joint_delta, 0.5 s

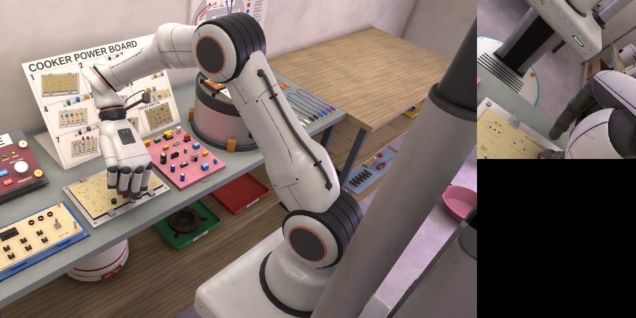R joints -8 41 86 -20 110 148, 526 120 35, -2 17 -99, -100 6 3, 5, tips 21 48 176, 22 86 179, 9 62 105, -14 57 93, -30 55 84. Torso joints 471. Base. Camera -111 488 780, 49 -60 -64, -69 -71 15

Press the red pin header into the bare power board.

R506491491479535482499t501501501i500497500m500500500l500500500 B500500500
